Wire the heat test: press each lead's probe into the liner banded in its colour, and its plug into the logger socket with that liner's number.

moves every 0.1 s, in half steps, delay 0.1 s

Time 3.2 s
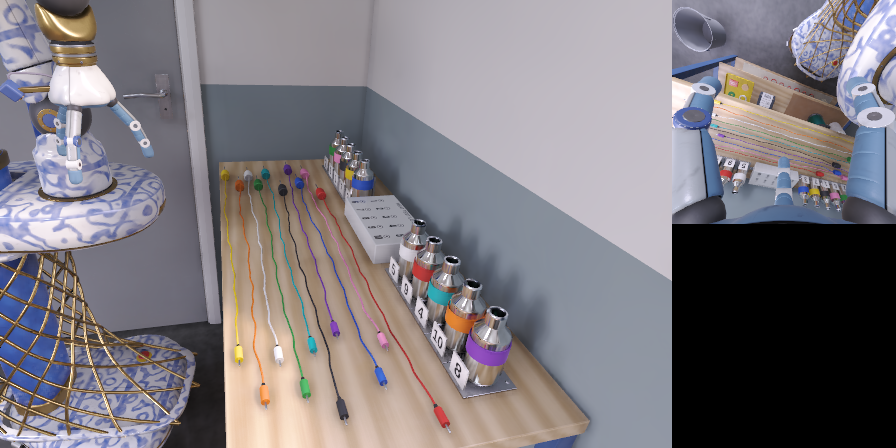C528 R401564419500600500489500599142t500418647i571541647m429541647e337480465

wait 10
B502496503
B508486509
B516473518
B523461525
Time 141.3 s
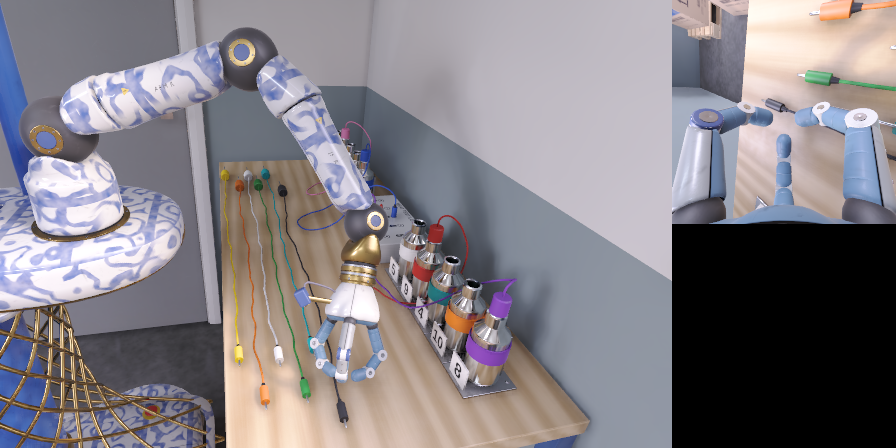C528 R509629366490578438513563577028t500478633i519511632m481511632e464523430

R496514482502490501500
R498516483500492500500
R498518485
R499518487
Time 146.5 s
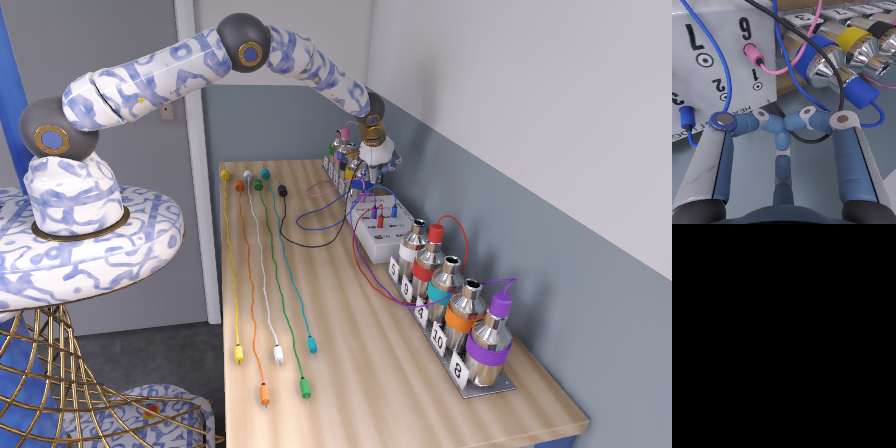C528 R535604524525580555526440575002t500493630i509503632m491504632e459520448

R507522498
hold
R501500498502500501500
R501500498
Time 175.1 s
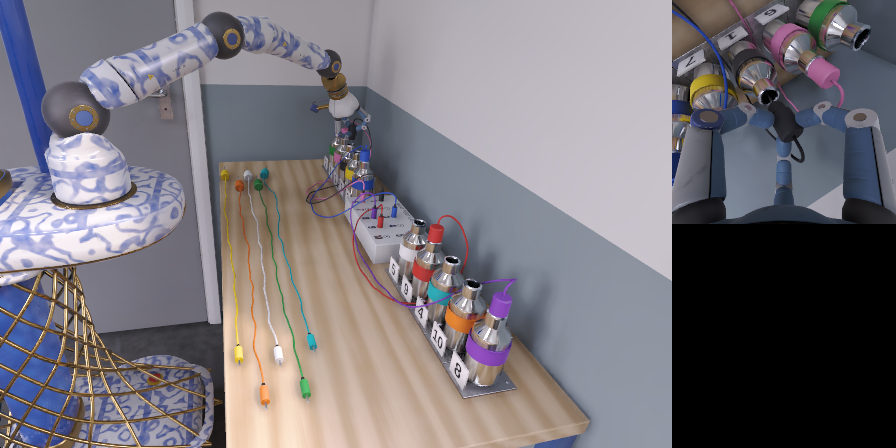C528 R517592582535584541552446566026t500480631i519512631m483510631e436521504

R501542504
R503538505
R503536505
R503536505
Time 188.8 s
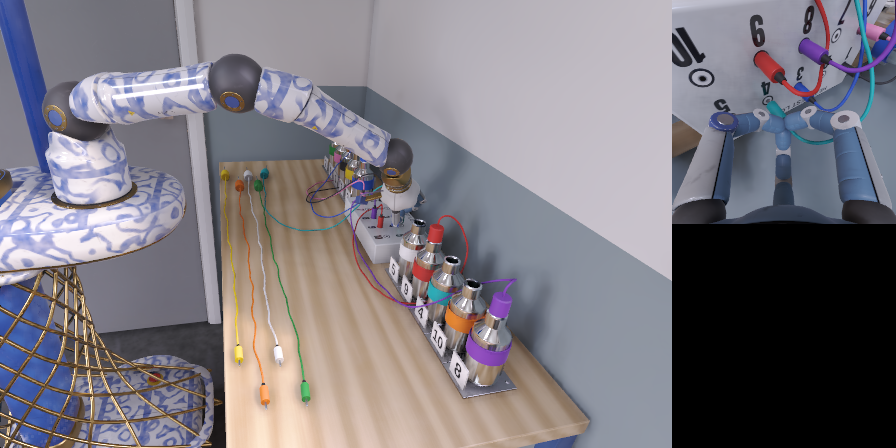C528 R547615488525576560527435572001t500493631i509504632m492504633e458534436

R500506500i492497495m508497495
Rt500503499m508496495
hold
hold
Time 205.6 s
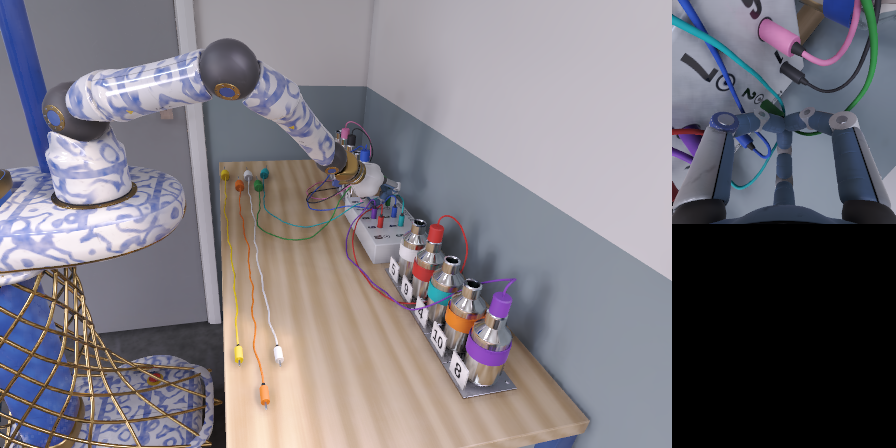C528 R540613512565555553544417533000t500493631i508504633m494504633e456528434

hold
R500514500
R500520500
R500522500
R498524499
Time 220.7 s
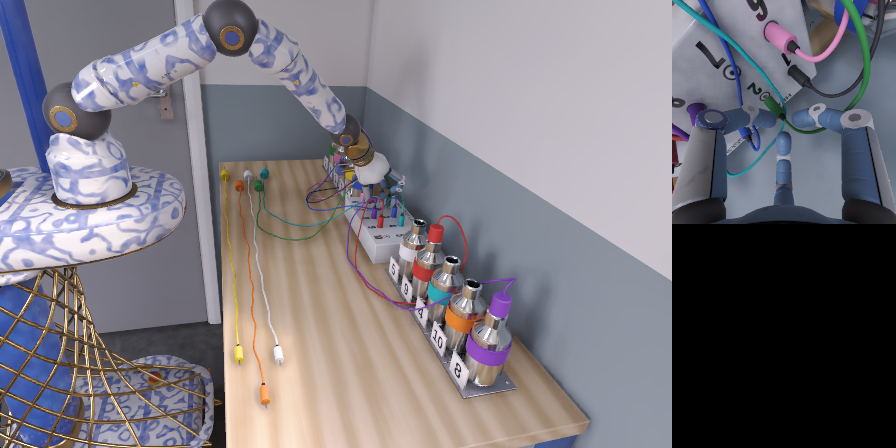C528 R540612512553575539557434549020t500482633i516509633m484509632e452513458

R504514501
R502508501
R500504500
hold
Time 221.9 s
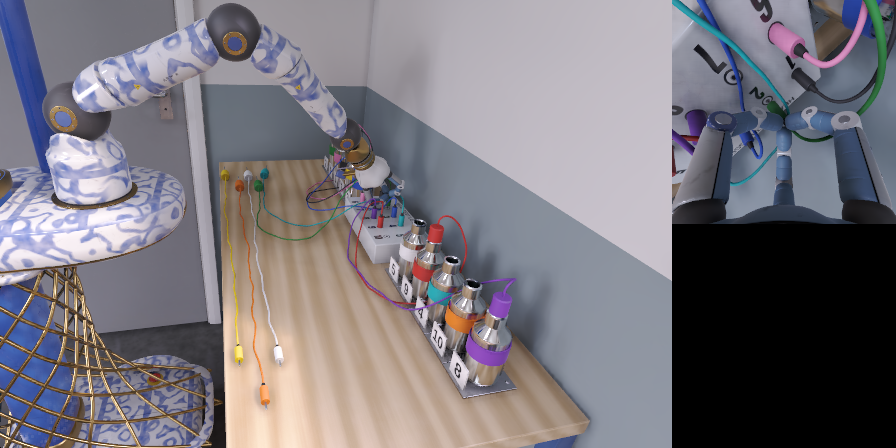C528 R540615512553575539557434549005t500490633i509505634m491506633e453516458

Rt500503498i494497496m505497496
Rt500505497i491495494m509495494
Rt500506497i490495493m510495494
hold
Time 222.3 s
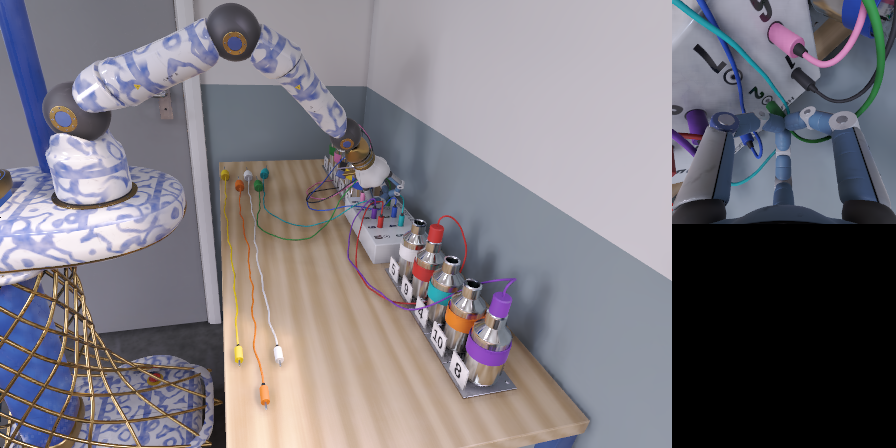C528 R541614512553575539557434549001t500493632i508504634m491504633e453515458

Rt500504497
hold
hold
R500510500
R500520500
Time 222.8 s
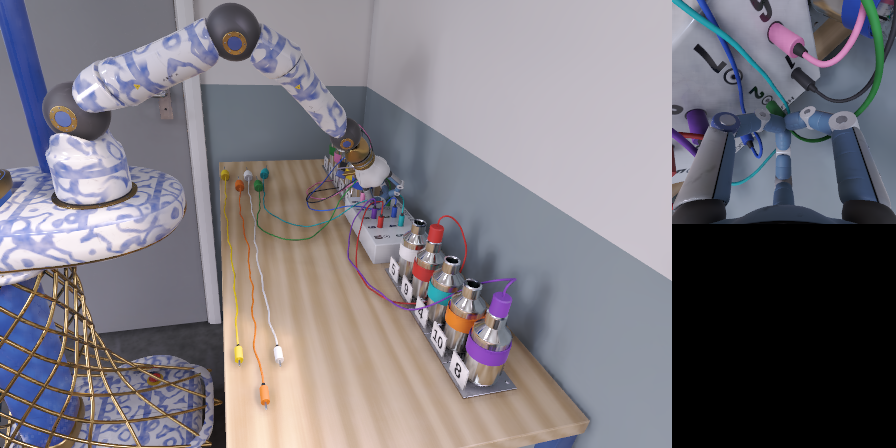C528 R541614512553575539557434549001t500494632i508504634m491504633e453515458

R500524500
R500530500
R500536500
R502536501
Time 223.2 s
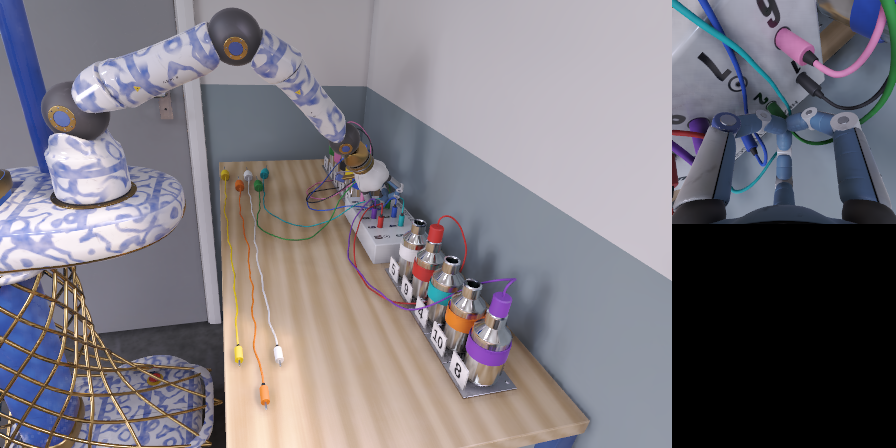C528 R540617512554575539557434549001t500495630i508506633m491506633e454517458

R501534502
R503528503
R503510503
R501492502
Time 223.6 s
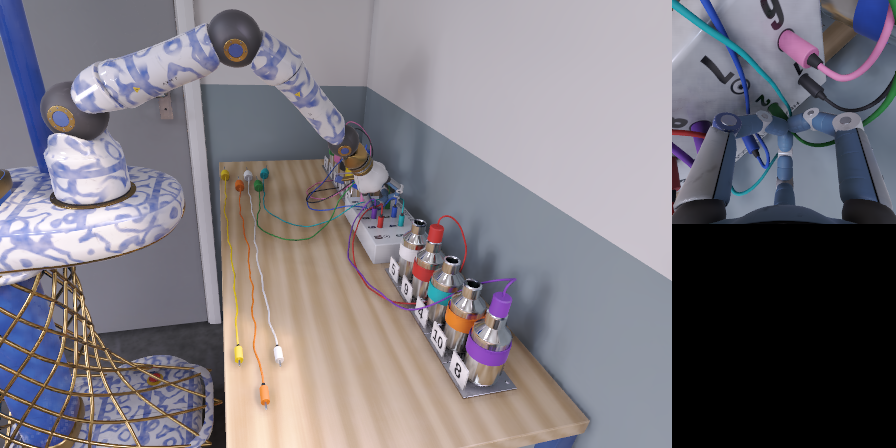C528 R540618512554575539557434549002t500496629i508507632m491507633e454518457

R501490502
hold
R502496501t500502499i493496495m507497495
hold
hold
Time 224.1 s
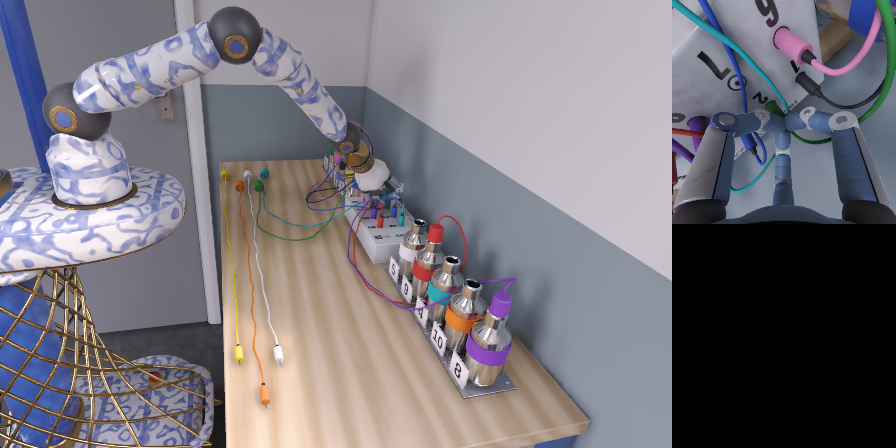C528 R540616512553575539557434549001t500493631i508504634m491504634e453517458

Rt500500499i496499496m504499496
R500496500t500495501i501502498m499502498
Rt500491501i505504499m496504499
R498496499t500496502i502502500m499502500
R493484494t500494501i506504501m494504501
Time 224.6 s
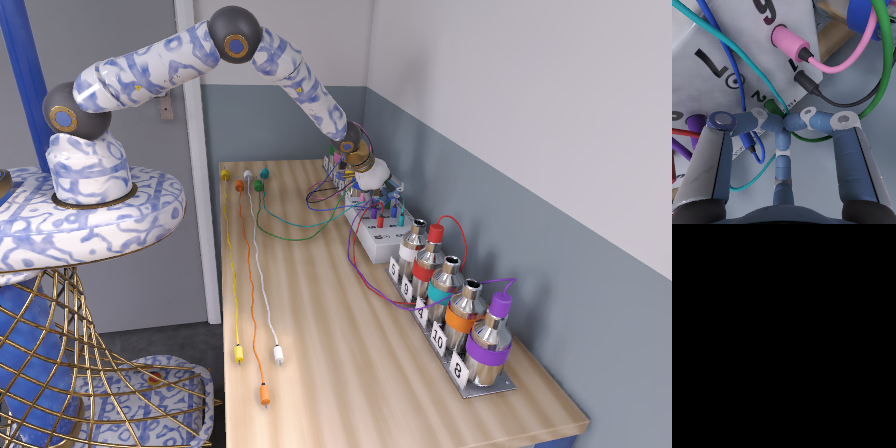C528 R541616513553575539557434549005t500489632i509505632m490505632e453516458

R488470491t500492500i508505500m492505500
R481458487t500491500
R479452486t500493500
R485462488t500496500
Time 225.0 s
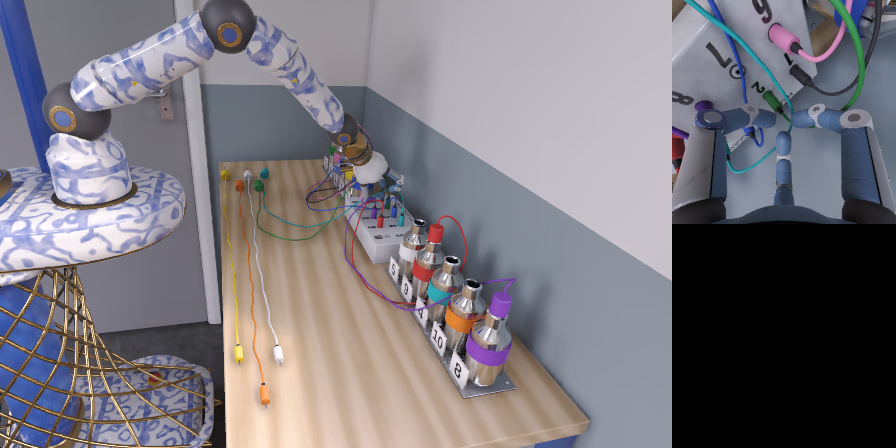C528 R538610511553575539557434549023t500480633i516509632m483509632e450511456

R492476492t500499499
R495488497t500501500
R498496499
hold
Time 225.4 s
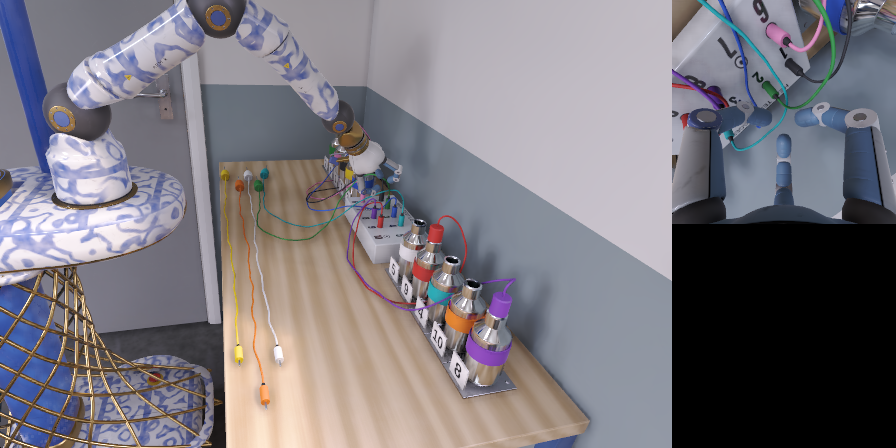C528 R535604509553575539557434549028t500477632i519511632m481511632e447506454

hold
hold
hold
B500502500
B500503500
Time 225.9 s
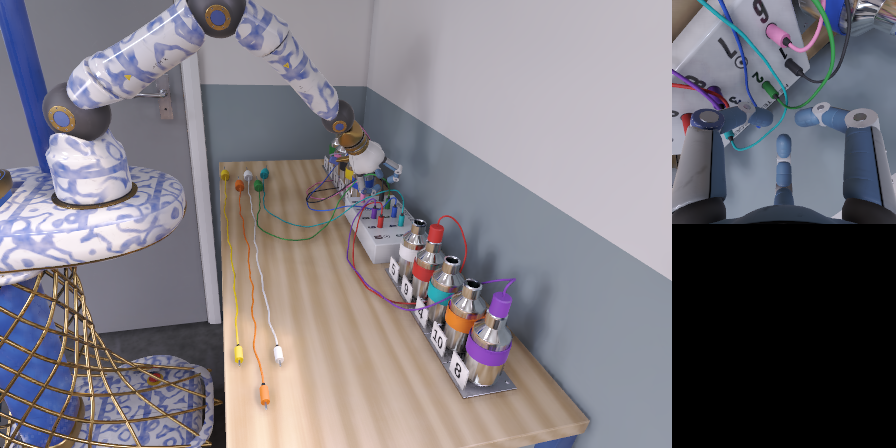C528 R536604509553575539557434549028t500478633i519511632m481511632e447506454

B500504500
B500505500
B500507500
B500508500
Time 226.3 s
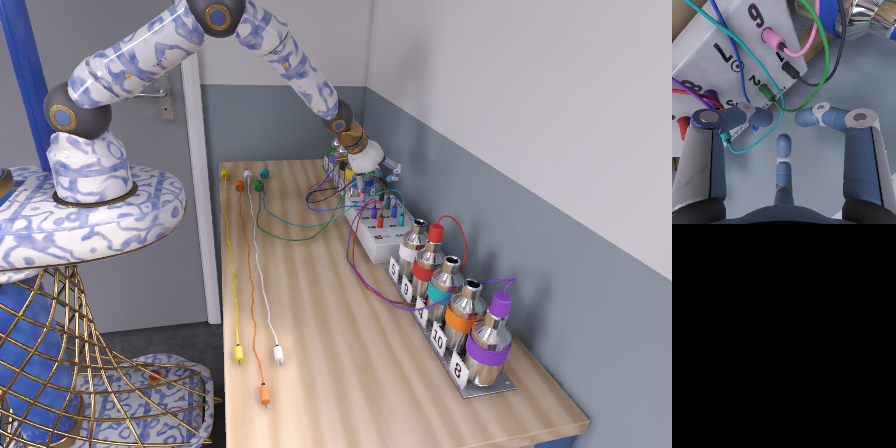C528 R535604511553575539557434549028t500478633i519511632m481511632e447506456

B500508500
B500508500
B500509500
B500510500
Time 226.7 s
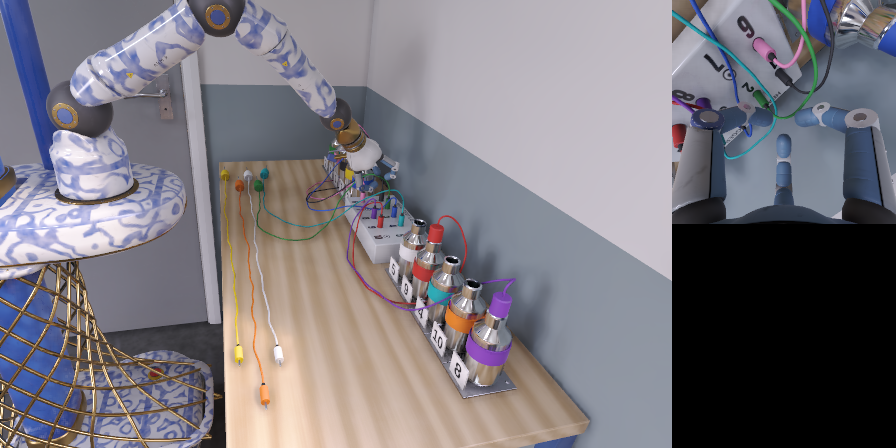C528 R534604514553575539557434549028t500478633i519511632m481511632e446506459

B500511500
B500511500
B501510500
B501510500
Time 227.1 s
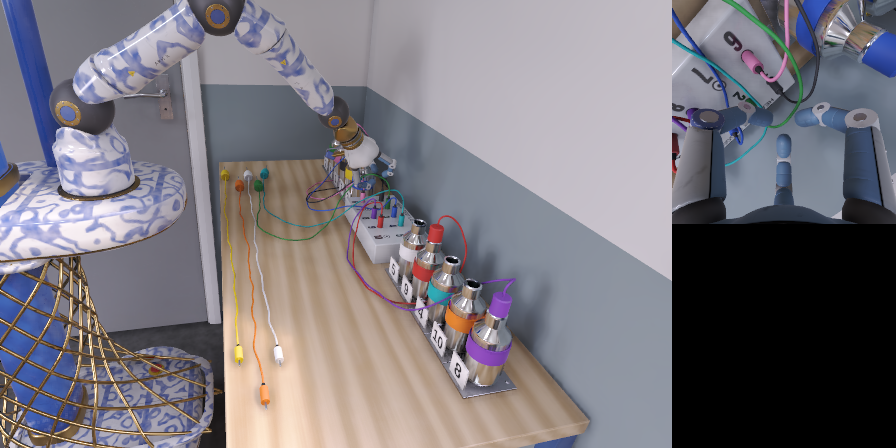C528 R533604519553575539557434549028t500478633i519511632m481511632e444506464

B500510500
B500509500
B500509500
B500508500
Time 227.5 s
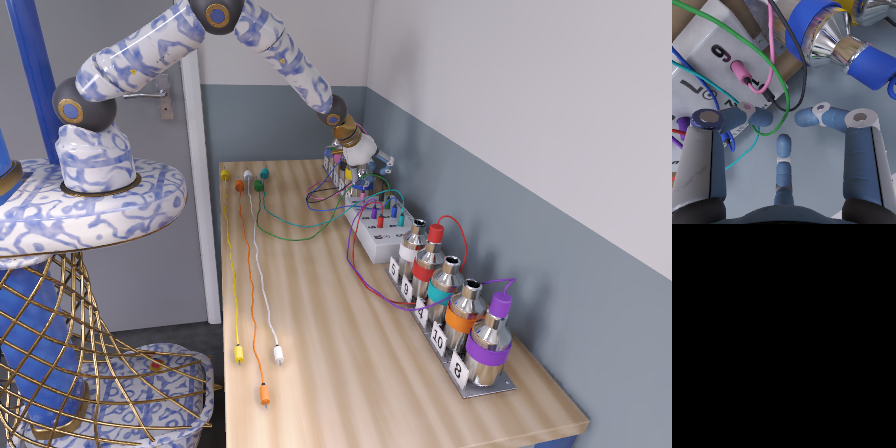C528 R532604523553575539557434549028t500478633i519511632m481511632e444506468

B500507500
B500506500
B500505500
B500504500
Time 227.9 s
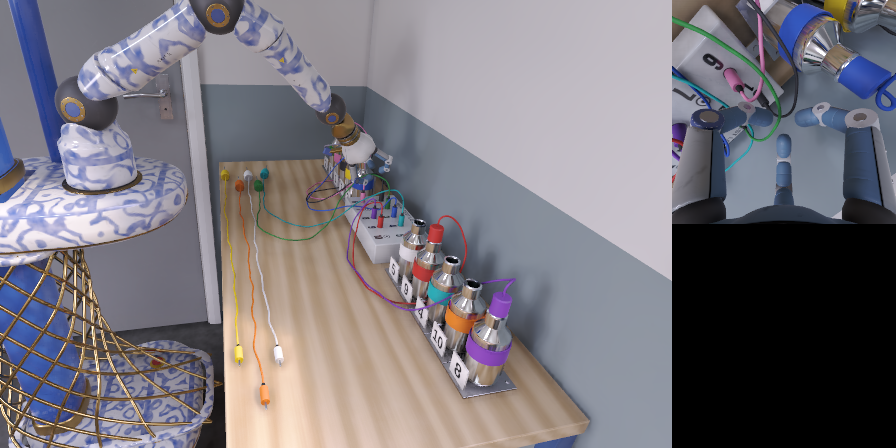C528 R531604526553575539557434549028t500478633i519511632m481511632e443506471

B500503500
hold
B500501500
hold
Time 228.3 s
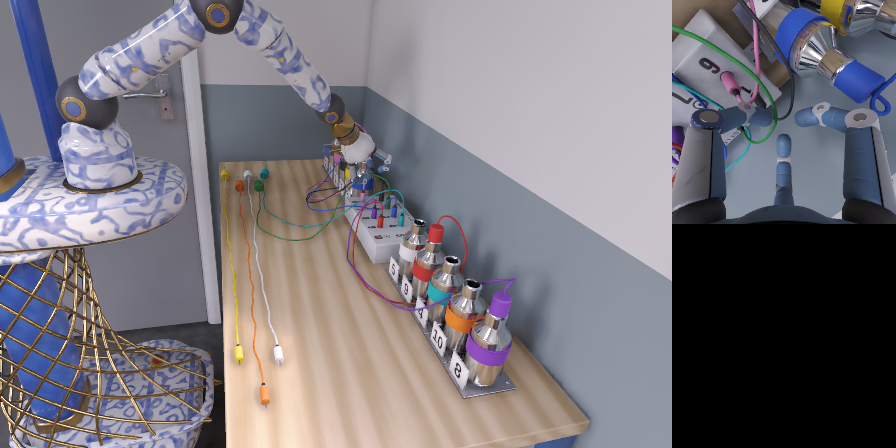C528 R531604527553575539557434549028t500478633i519511632m481511632e442506472

hold
B500501500
hold
B500502500
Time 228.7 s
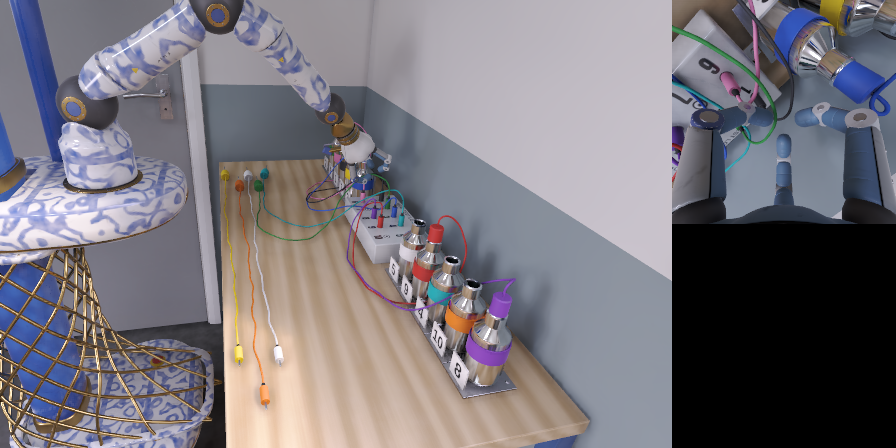C528 R531604527553575539557434549028t500478633i519511632m481511632e442506473

B500502500
B500503500
B500503500
B500503500
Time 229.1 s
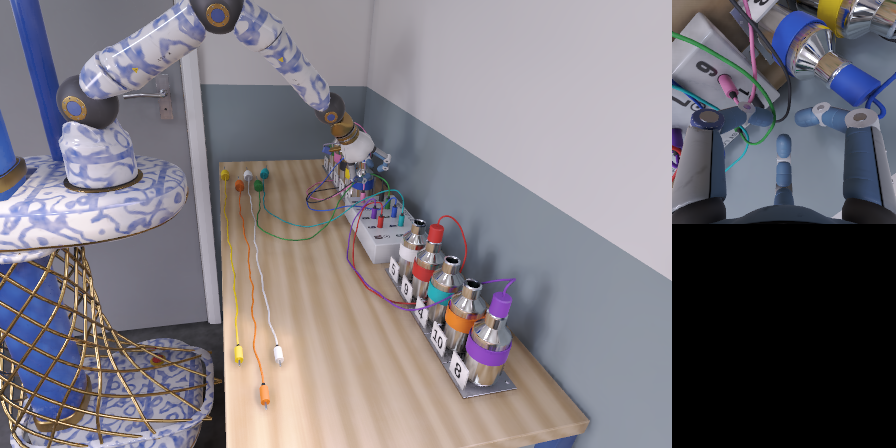C528 R531604528553575539557434549028t500478633i519511632m481511632e442506474

B500503500
B500503500
B500504500
B500504500
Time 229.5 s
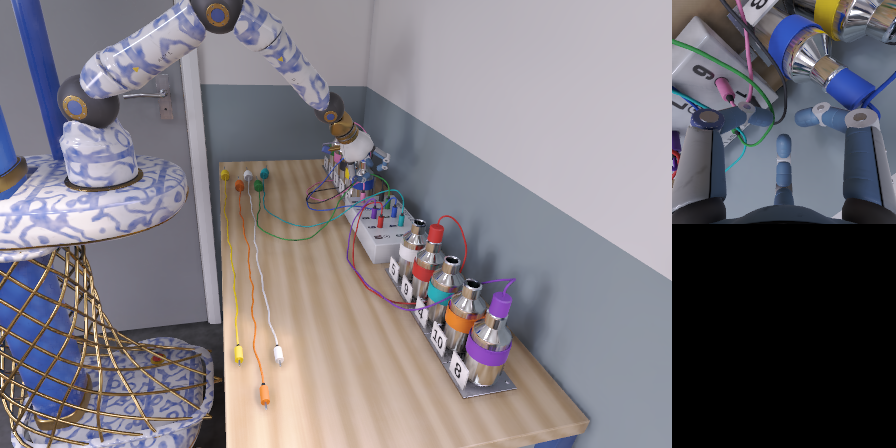C528 R530604530553575539557434549028t500478633i519511632m481511632e442506475

B500504500
B500505500
B500505500
B500505500
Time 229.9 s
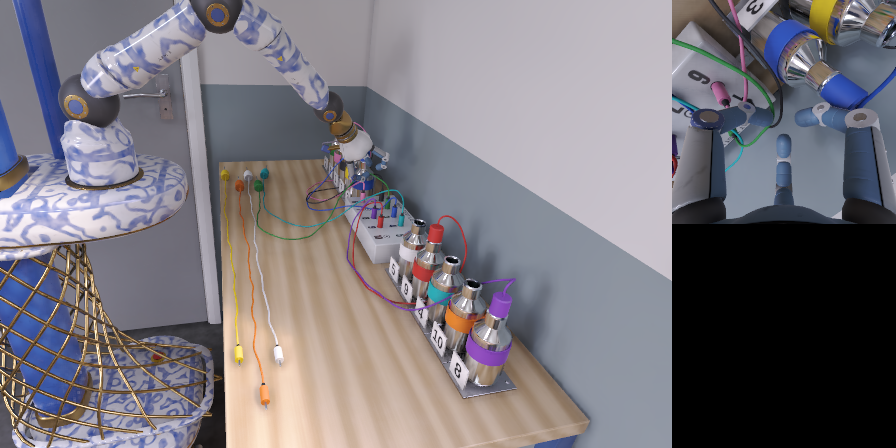C528 R530604532553575539557434549028t500478633i519511632m481511632e441506477

B500505500
B500505500
Ri503501501 B501505500
Ri504502502 B501505501
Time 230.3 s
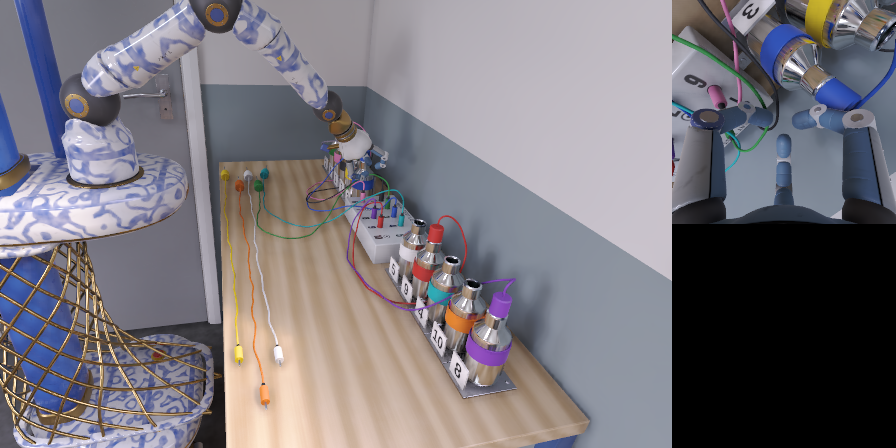C528 R529604533553575539557434549025t500478633i515509631m481511632e441506478

Ri506503503 B500506501
Ri508504504 B500506501
Ri510506505 B500506501
Ri513507506 B500505501
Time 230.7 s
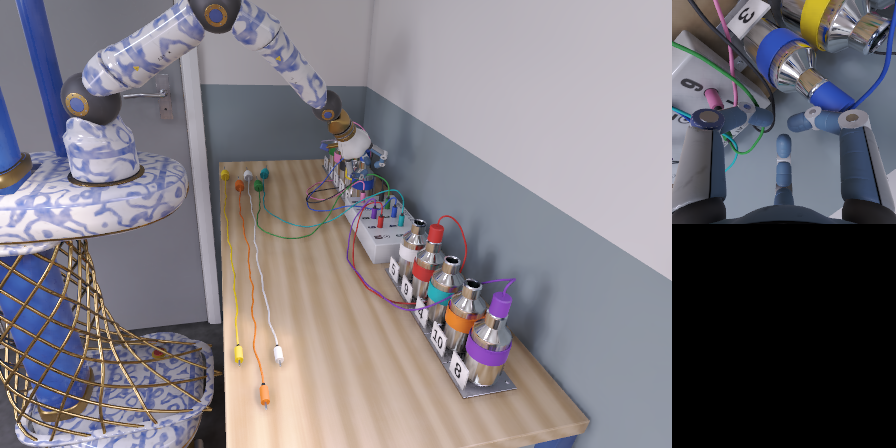C528 R529603534553575540557434548021t500478633i511506628m481511632e440506479

Ri516509507 B500505501
Ri518511508 B500505501
Ri520513509 B500506501
Ri522514509 B500506501
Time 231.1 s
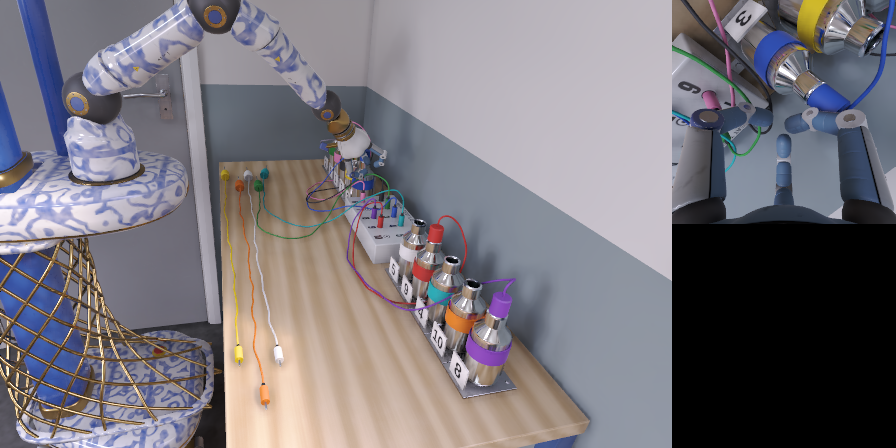C528 R528603535553574541557433548020t500478633i509504628m481511632e440506479

Ri525516510 B500505501
Ri528518510 B500505501
Ri530520511 B501505501
Ri532522511 B501504501
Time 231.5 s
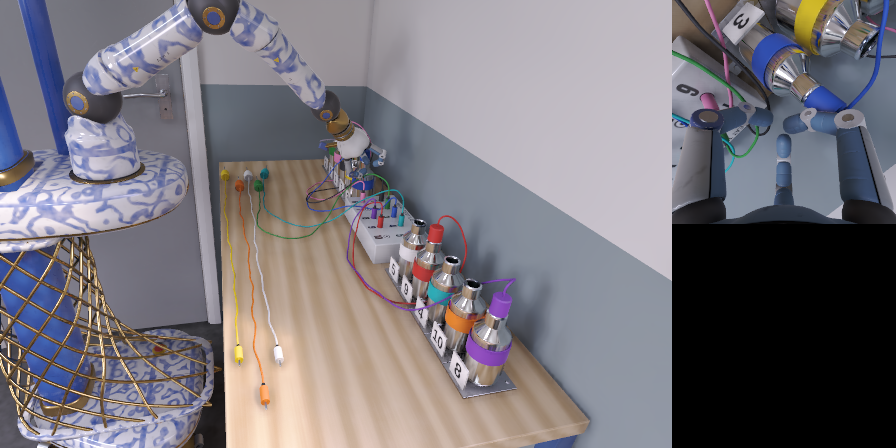C528 R528603536553574541557433548019t500478633i508503627m481511632e439507480

Ri535524511 B500504501
Ri537527511 B500504501
Ri538528510 B500504501
Ri538529511 B500504502
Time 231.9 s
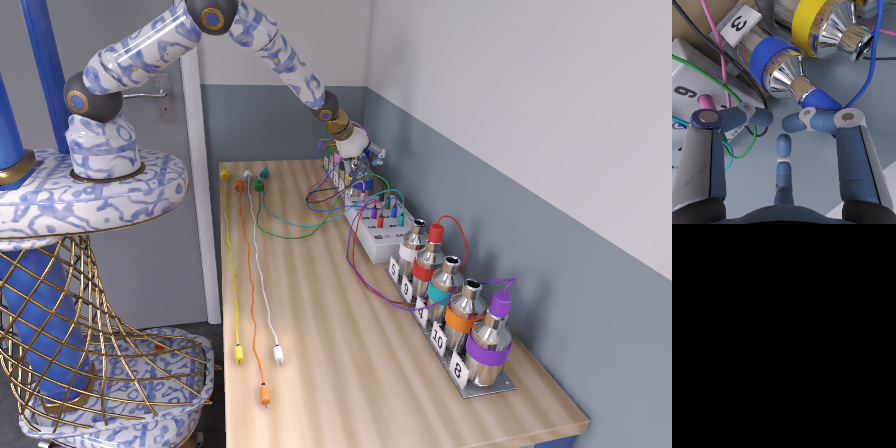C528 R527603537553573542556432548020t500478633i510501627m481511632e439507480

Ri539530512 B500503501
Ri540531512 B500502501
Ri540532513 B500502502
Ri540533513 B500502502
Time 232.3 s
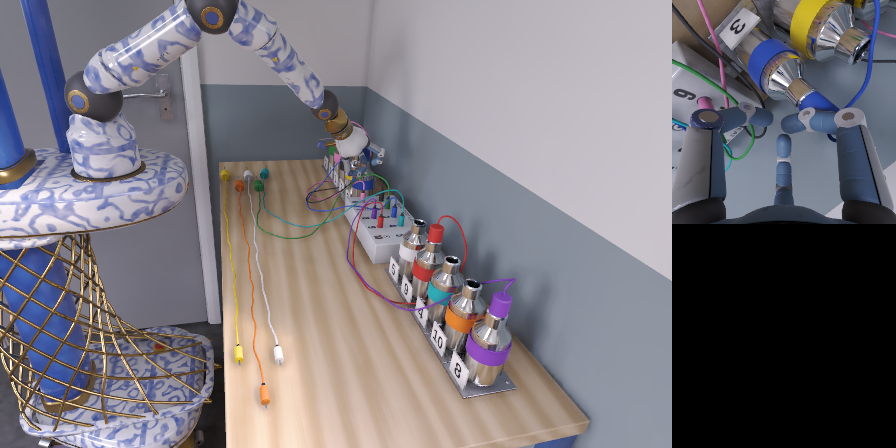C528 R527603537553574542556432548019t500478633i509501626m481511632e439506481

Ri541534513 B500502502
Ri541535513
Ri541535513 B500501502
Ri541536513
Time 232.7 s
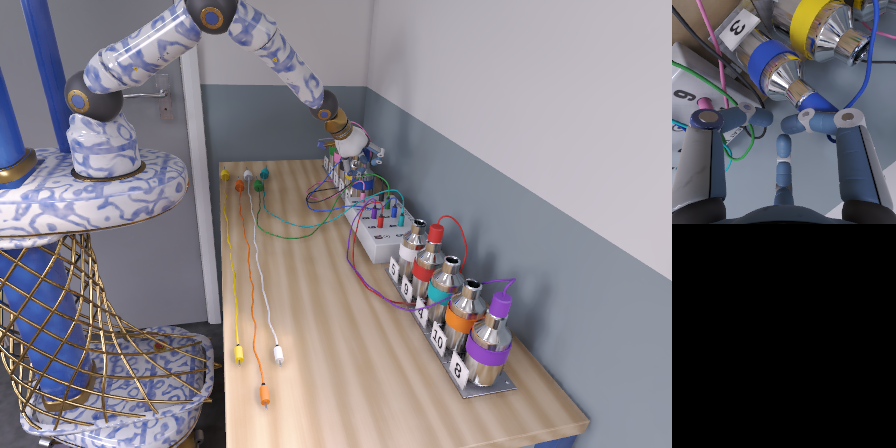C528 R527603537553574542556432548018t500478633i508501626m481511632e438507481

Ri540537513 B500502502
B501507502
Ri540538513 B501512502
B500511502
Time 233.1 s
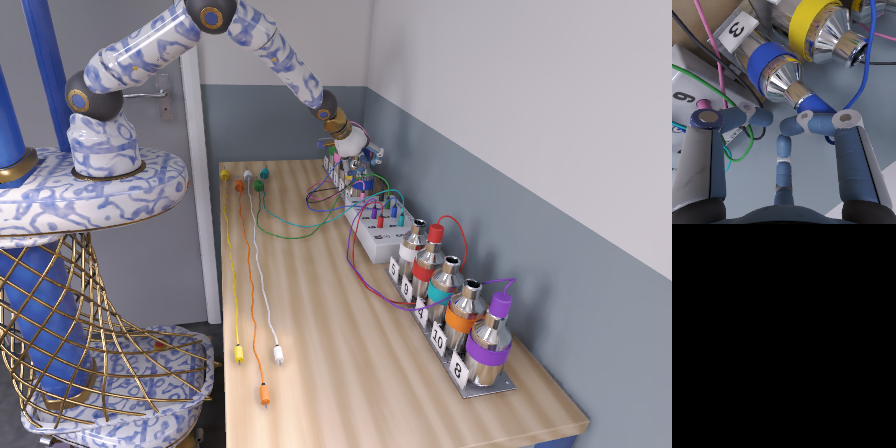C528 R526603539553573542556432548016t500478633i505500625m481511632e438507482

R513506497498504499500t500502500i533536513m502499500 B500497500
Rt500504501i497502500m506499500
Rt500504500i478480494
Ri475477493m502499500
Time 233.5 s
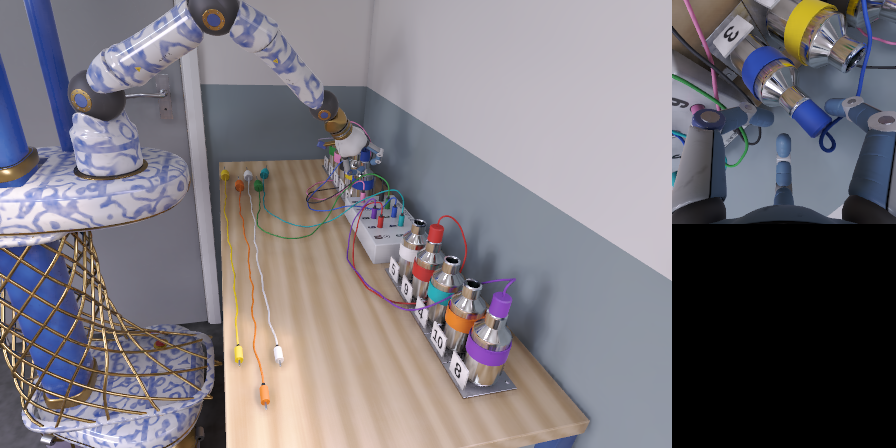C528 R527603540553573543556432547045t500480633i540532640m482510633e438507482

R498500501i476479490
Ri480483490
Ri478482488
Ri476480485
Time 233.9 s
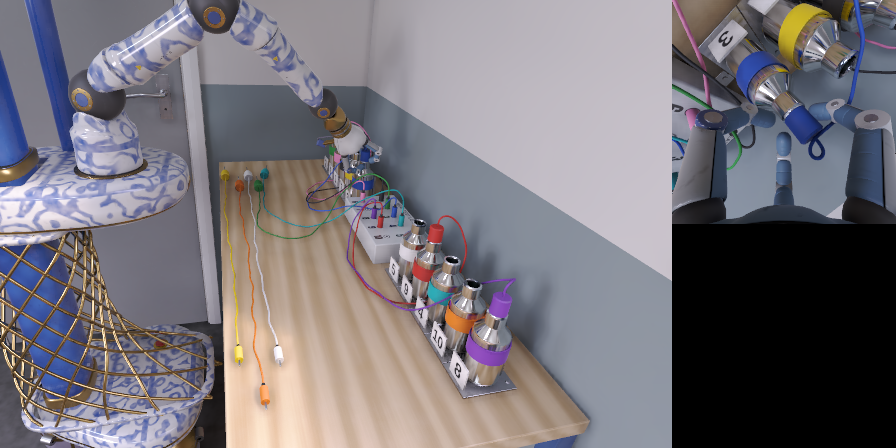C528 R526603543553574542556432548034t500481632i529521639m484509633e438506484

R502502484500500500500i475479483
Ri474478481
R501500496i473477479 B500500500
R500500494i473477477
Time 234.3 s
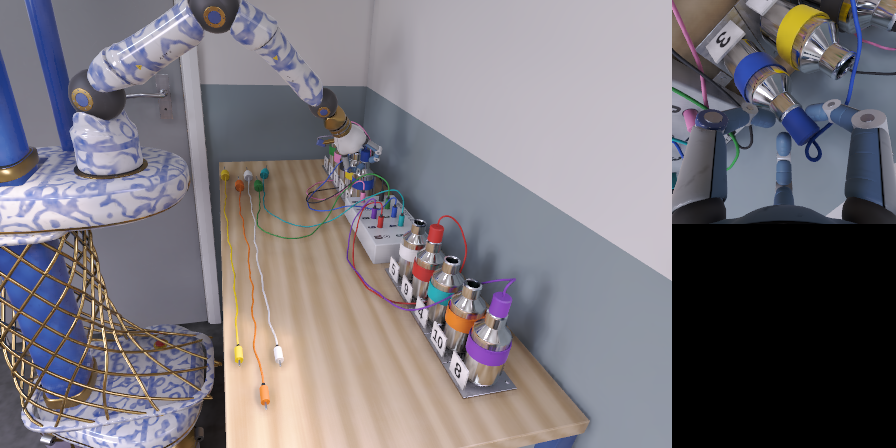C528 R526603543553574542556433548031t500481632i527519638m484509633e438506485

Ri473477476
R501502488i472478474
Rt500503500i472477473
Rt500504500i471477473
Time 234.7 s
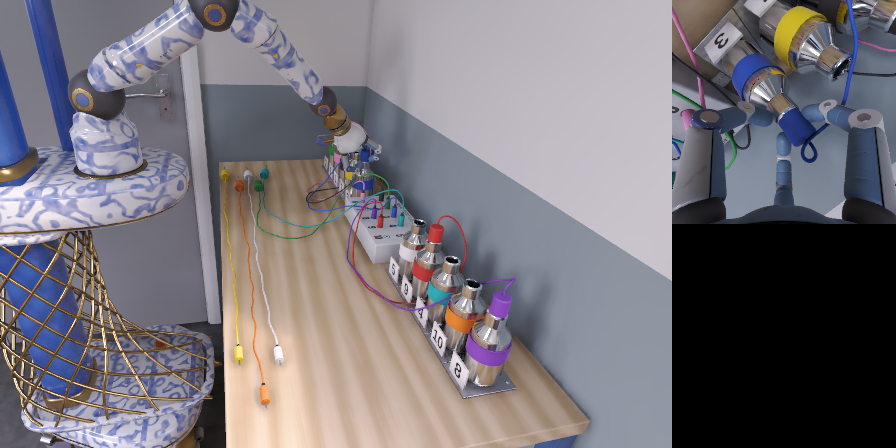C528 R526603544553574541556433549031t500478632i525516637m484509633e438506486

Rt500505500i471477472
Ri472477472
Rt500506500
Rt500507500
Ri472477472
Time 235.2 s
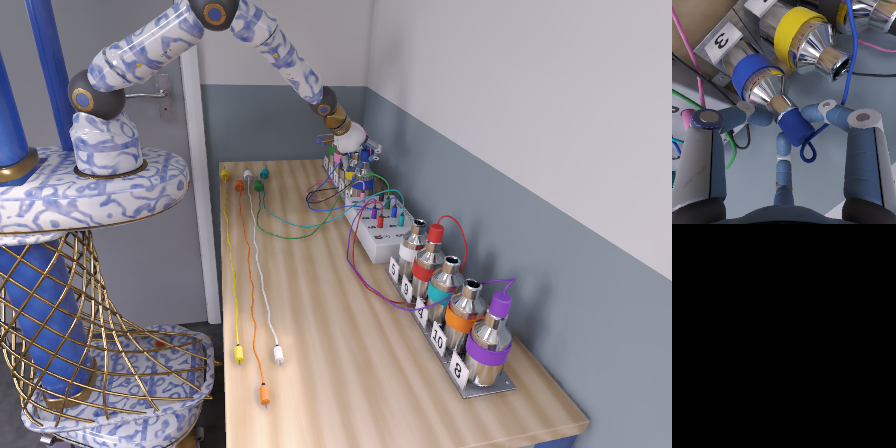C528 R526602544553574541556433549031t500478633i524515637m484509633e438506487

Rt500508499
Rt500508499i472476472
hold
Rt500509499
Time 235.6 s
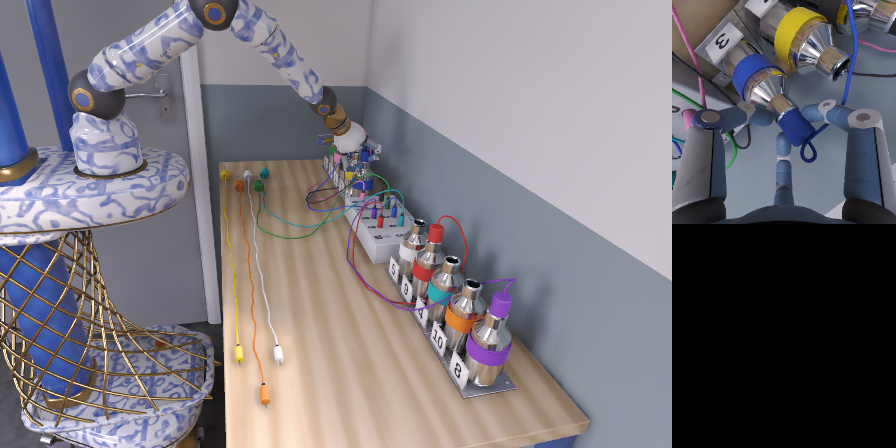C528 R526602544553574541556433549030t500478633i524515637m484509633e437505487

hold
Rt500510498
hold
Rt500510497
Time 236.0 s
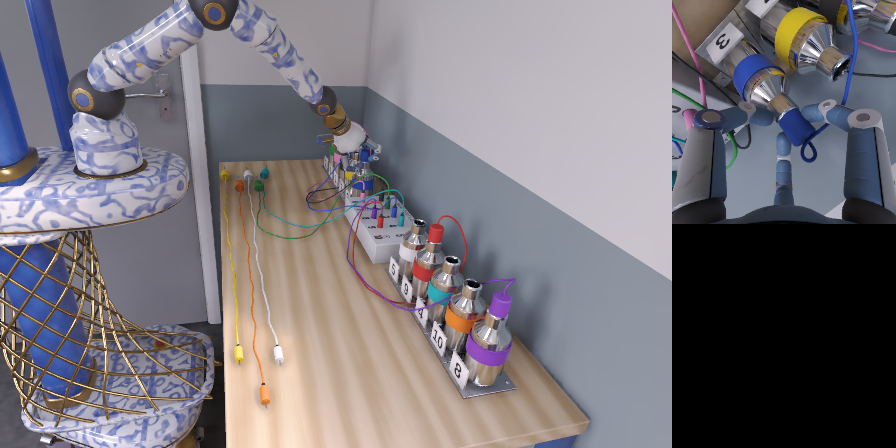C528 R526602544553575541556433549030t500479633i524515637m484509633e437505487

Rt500511497i472475472
Rt500511496
hold
Rt500512495i473475472
hold
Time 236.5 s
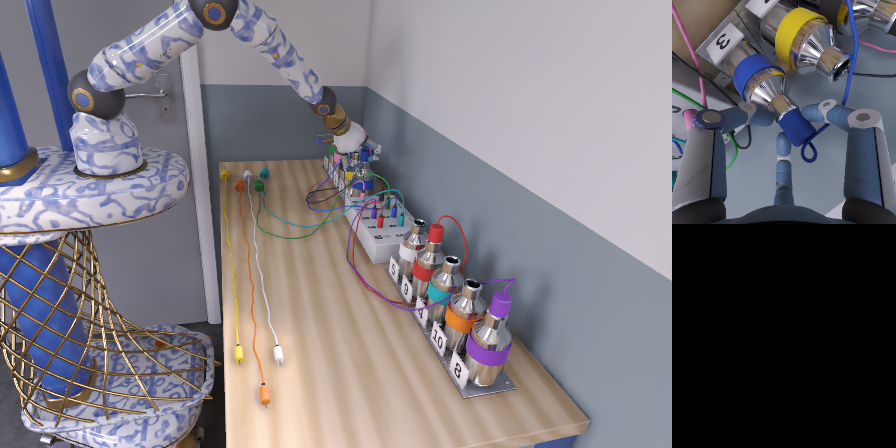C528 R526603544553574541556433549030t500479633i525515637m484509633e437505487

Rt500512494
Rt500513494
Rt500513493i473475472
hold
Rt500513493i473474472
Rt500513493
Rt500513493
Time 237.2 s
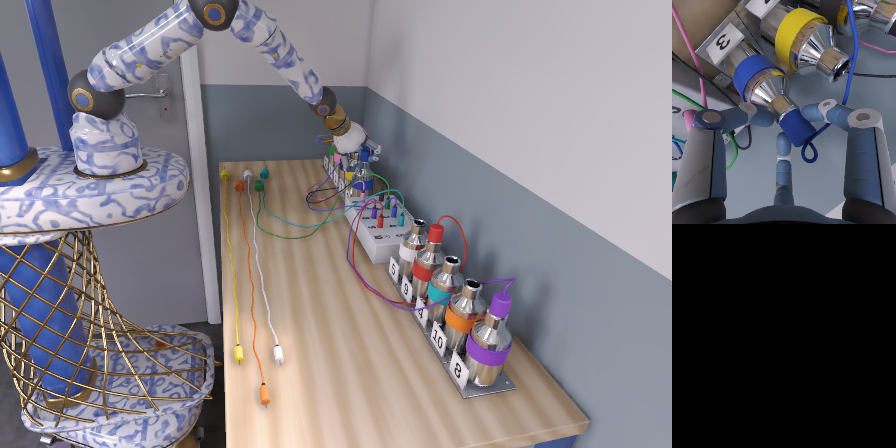C528 R525603544553574541556433549029t500480633i525514637m484509633e438506487

Rt500513493
hold
Ri472477472
hold
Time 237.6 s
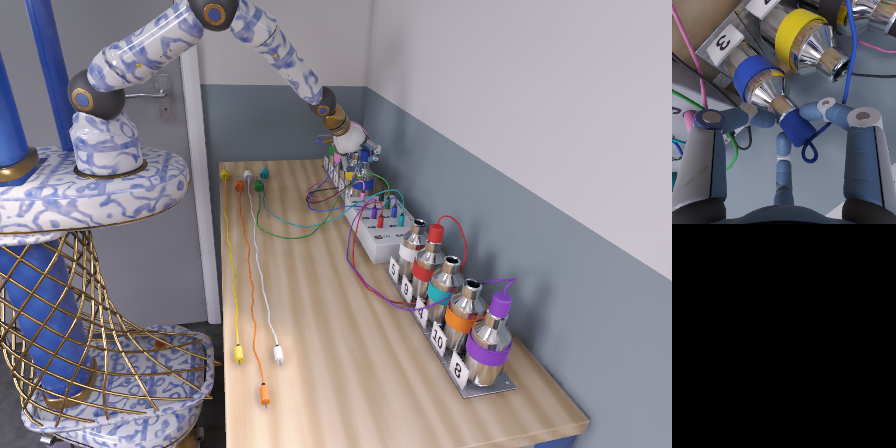C528 R525603544553574541556433549028t500481631i525511636m484509633e438506486

Rt500506496i476486476m496502500
R509502496t500490503i498505497m491506500
R503500505t500483506i510516508
R501500504t500483507i514520511
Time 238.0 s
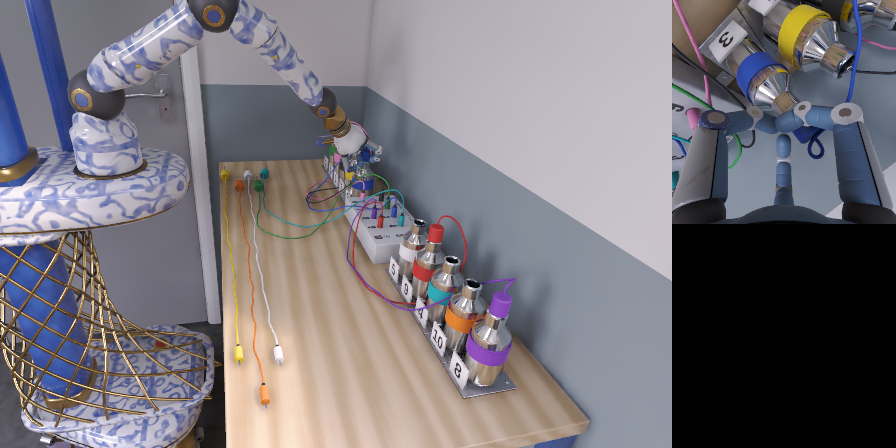C528 R526603543553574542556433548019t500484628i511494620m478512633e438506485

R500498500t500489503i517522514
R496492499i517523513
R487484494i518524512
R481482487i516524509
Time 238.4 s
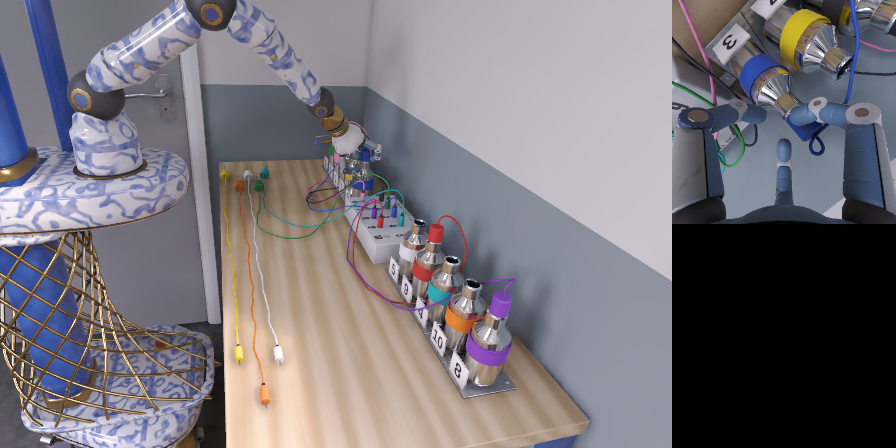C528 R524602542553574542556432548040t500470633i524506629m474515633e437505484

R478482482i509516504
R475482479i497498499
R475480479i492491497
R475482479
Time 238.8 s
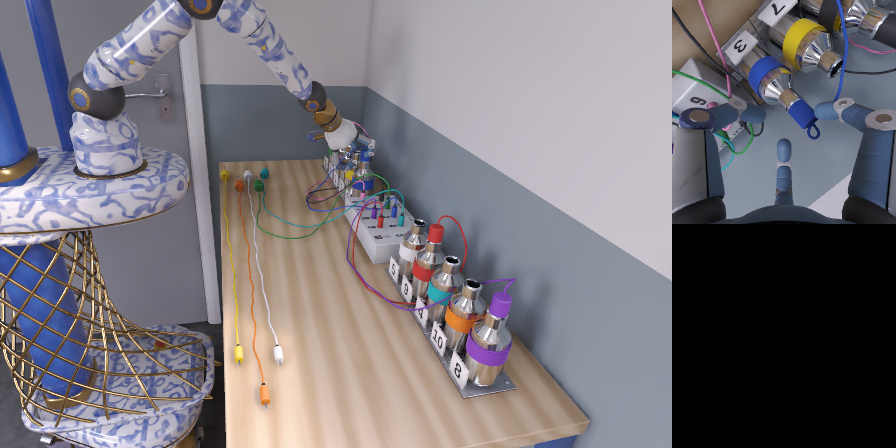C528 R519598538553574542556432548051t500470633i533523635m474515633e433500480

R476482481i495494498
R481486485
R486490490
R493494494
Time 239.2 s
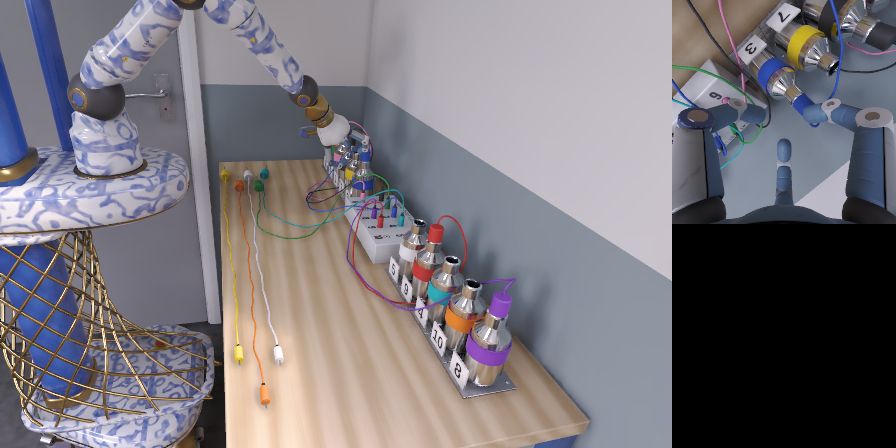C528 R514595534553574542556432548045t500470633i527515633m474515633e429496476

hold
hold
hold
R491502502503504505500
R482504506504510509500
